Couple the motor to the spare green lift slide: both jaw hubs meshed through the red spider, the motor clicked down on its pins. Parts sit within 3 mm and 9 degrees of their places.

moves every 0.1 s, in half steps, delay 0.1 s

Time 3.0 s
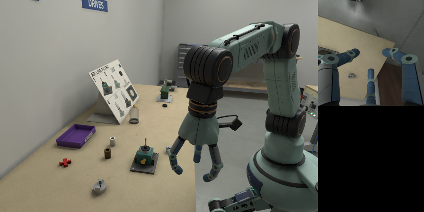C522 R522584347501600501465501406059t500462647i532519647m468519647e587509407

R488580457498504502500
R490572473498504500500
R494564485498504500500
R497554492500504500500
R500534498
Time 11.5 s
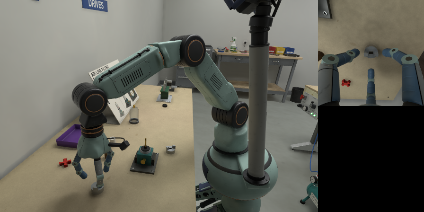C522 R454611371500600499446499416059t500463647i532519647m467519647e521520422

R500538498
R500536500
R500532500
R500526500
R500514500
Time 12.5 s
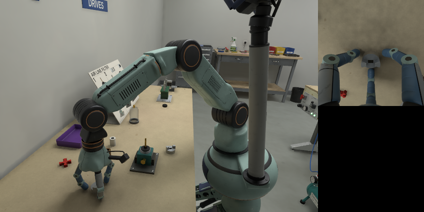C522 R454622371500600500446500416054t500465647i531518647m470518647e518524420

Rt500505500i496497500m505497500
Rt500505500i496497500m505497500
Rt500505500i496497500m505497500
Rt500505500i495498500m505497500
Rt500505500i495498500m505497500
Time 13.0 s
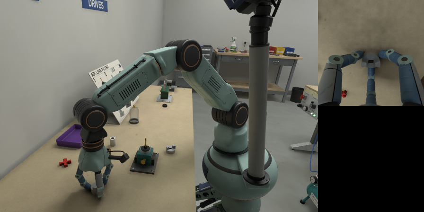C522 R454621371500600500446500416039t500473647i525514647m477514647e518524420

Rt500499500i495498500m501499499
Rt500503498i496498498m505496497
Rt500508497i491495496m511493495
Rt500513495i487492494m516491493
hold
hold
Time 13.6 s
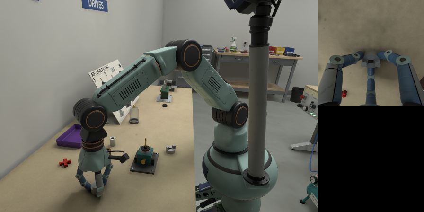C522 R454622371500600500446500416035t500474646i522513646m478513647e518524420

R500480500i487493494
R500458502
R503440510
R507430521500502500500
R512426543
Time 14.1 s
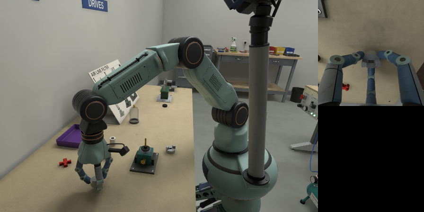C522 R454614372500600500446500416034t500475646i522512646m479513647e520521421

R518426562
R522430576502502498500
R525438583
R526448591
R526454593
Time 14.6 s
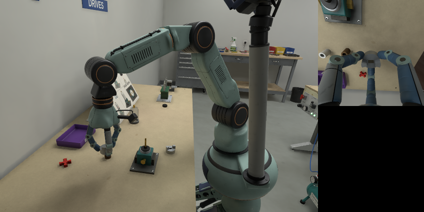C522 R459594389500600500445500417034t500475646i522512646m479513647e531509434

R529458597500502500500
R529462599
R529466597
R527468597
R530470603504502497500
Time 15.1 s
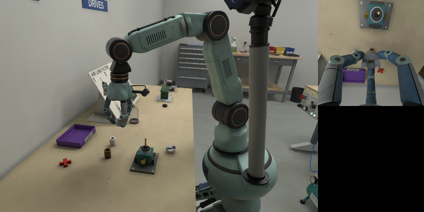C522 R467583416500600499444499417034t500475646i522512646m479513647e546500447

R530472603
R528474603502502500500
R527478601
R529480601t500511496m514490494
R530480603
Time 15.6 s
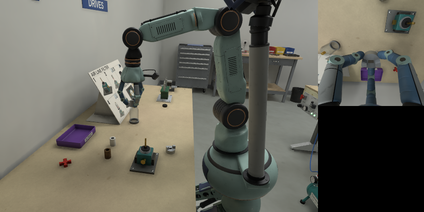C522 R474576444500600500443500418034t500475646i522512646m479513647e560495453

R528482603502502500500
R528482605
R528484605
R528486603
R528488605504502499500
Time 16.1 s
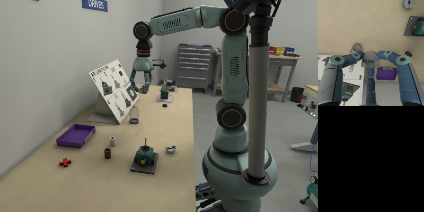C522 R482571472500600499442499419034t500474646i522512646m478512647e567494452

R528488605
R528490605
R528492607
R528492609502502498500
R528494607
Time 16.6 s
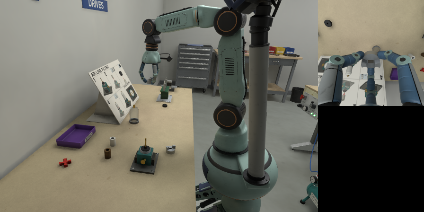C522 R491567500499600500441500419034t500474646i522512646m478512647e563495452

R528496605
R528498609502502500500
R528500609
R528502609
R528504607
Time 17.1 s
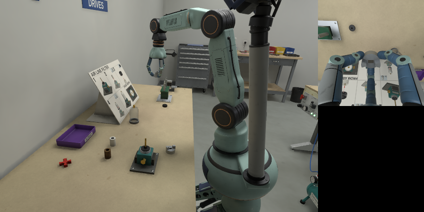C522 R499566529500600500440499420034t500474646i522512646m478512647e555497462

R528504609504502499500
R528508607
R528512605502502500500
R528516603
R527520601
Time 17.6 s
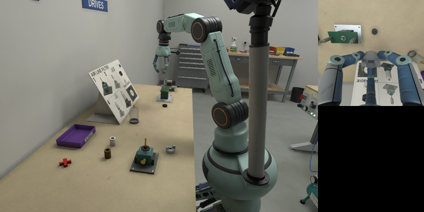C522 R507568558500600500439500421034t500474646i522512646m478512647e548504481

R524524592
R520526578502502500500
R516530562
R512536549
R508536531
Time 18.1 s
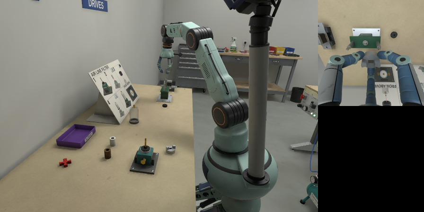C522 R513575581500600500438500422034t500474646i522512646m478512647e547515500

R504532518
R501518506
hold
hold
R500498500
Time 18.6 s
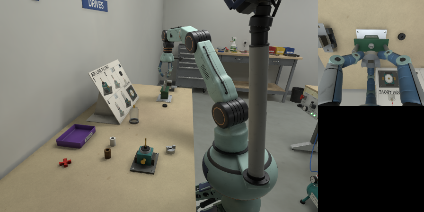C522 R514581586500600501438501422034t500474646i522512646m478512647e546518504

R500502500
R498514500
R496526501
R498538500
R500544500
